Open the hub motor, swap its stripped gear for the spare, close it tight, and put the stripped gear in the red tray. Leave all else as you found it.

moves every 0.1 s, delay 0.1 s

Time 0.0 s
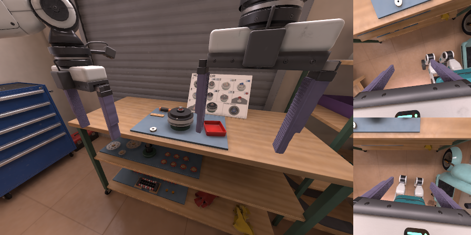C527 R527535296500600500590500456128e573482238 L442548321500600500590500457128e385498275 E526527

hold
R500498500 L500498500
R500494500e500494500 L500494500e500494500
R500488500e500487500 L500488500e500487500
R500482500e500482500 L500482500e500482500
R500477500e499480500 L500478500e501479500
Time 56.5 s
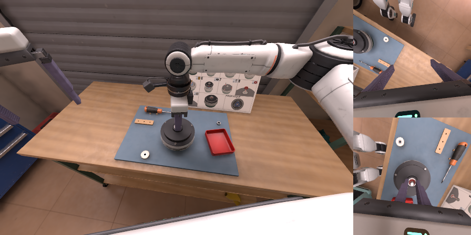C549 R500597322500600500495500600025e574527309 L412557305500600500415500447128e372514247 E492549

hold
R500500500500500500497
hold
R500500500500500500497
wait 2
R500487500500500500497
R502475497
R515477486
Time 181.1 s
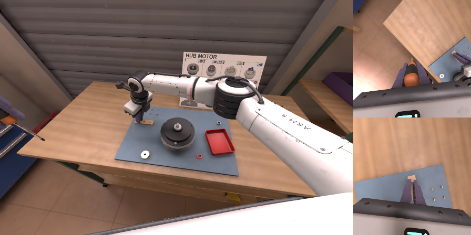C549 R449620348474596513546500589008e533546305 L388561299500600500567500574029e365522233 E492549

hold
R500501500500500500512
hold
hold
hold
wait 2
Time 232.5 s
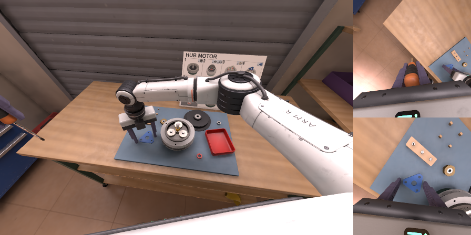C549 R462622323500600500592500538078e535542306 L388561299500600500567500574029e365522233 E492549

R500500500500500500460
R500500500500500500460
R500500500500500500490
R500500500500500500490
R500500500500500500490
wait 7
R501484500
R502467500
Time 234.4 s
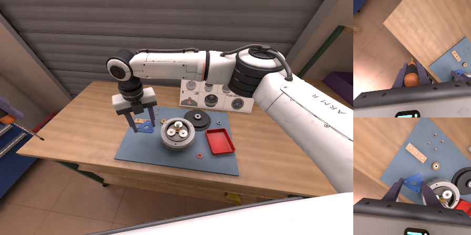C549 R468596323499600501592500538064e544527309 L388561299500600500567500574029e365522233 E492549

R546479498
R552491498
R552499498e550498499
R542507498
R528510498
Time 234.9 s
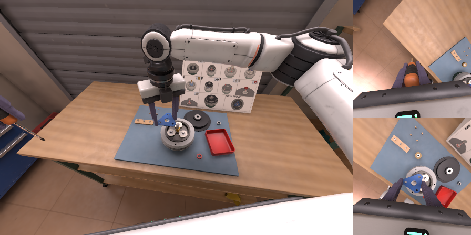C549 R493588322499600501592501538064e570525309 L388561299500600500567500574029e365522233 E492549

R514507499
hold
hold
R500500500
hold
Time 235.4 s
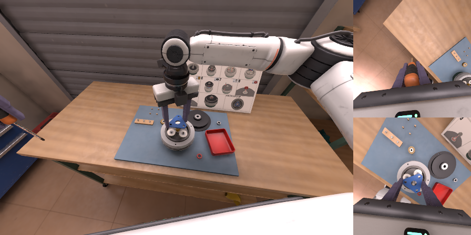C549 R498590321500600500592500538064e573526309 L388561299500600500567500574029e365522233 E492549

hold
R500500500
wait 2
R500513500
R500525500
R500523499
R500513500500499500500
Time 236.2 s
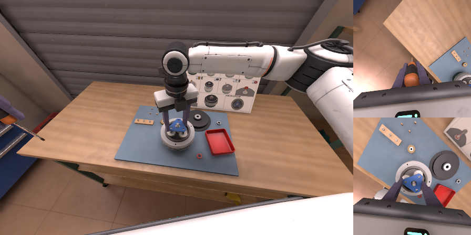C549 R498597321500600500592500538064e573529309 L388561299500600500567500574029e365522233 E492549

R500506500
R500502500
hold
hold
R500504500
R500509500
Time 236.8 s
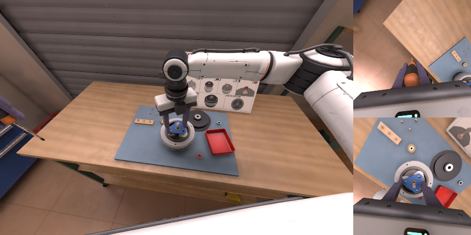C549 R498600321500600500592500539064e573531309 L388561299500600500567500574029e365522233 E492549

R500508500
R500504500
R500502500
hold
hold
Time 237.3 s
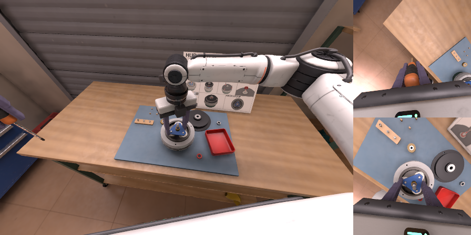C549 R498603321500600500592500539064e573532310 L388561299500600500567500574029e365522233 E492549

R500501500500500500510
hold
hold
hold
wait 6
R500487500
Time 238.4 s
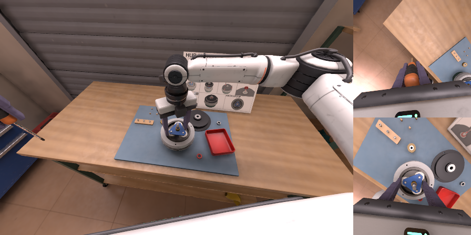C549 R498603321500600500592500539074e573533309 L388561299500600500567500574029e365522233 E492549

R500474500e501483499
R501469500500501500500
R504471503500502500488
R516478517499506500500
R529487532499511500500
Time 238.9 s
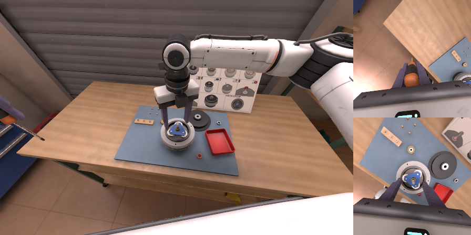C549 R499591322499600501593500538074e574526309 L388561299500600500567500574029e365522233 E492549

R536495539500514500500
R538501541500515499500
R537511540500515499500
R534522537501515500500e513509497
R527536528501515500500e509512498
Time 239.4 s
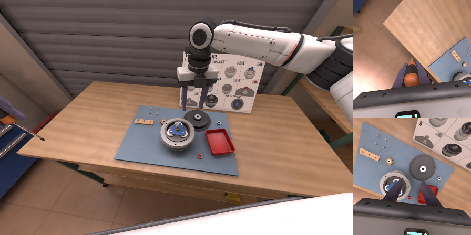C549 R520591344500600499600500510062e585528306 L388561299500600500567500574029e365521233 E492549

R518546519501515500500
R509543511501512500500
R503532504501509500500
R500517500
R500505500
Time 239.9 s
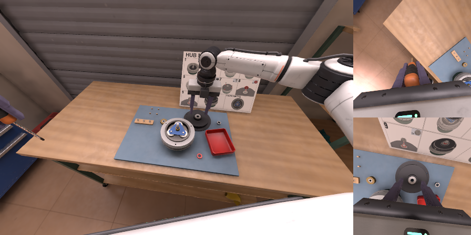C549 R527610352499600500599501488062e586535306 L388561299500600500567500574029e365522233 E492549

R500500500500500500500
hold
hold
hold
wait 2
R500508500
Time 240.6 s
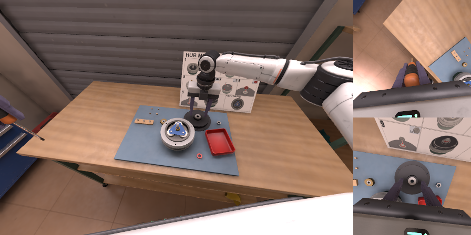C549 R527611352499600500599501487062e586536306 L388561299500600500567500574029e365522233 E492549

R500515500
R500514500
R500508500
R500504500
hold
